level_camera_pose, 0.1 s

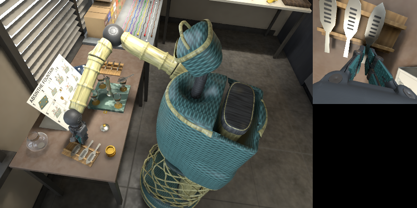R -363 1067 548, -1 100 0, -92 -1 39, 12. Base. Camera 1869, 6 78 62, 100 -7 0
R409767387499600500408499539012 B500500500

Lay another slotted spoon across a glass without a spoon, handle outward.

R409757390499600500407499536008
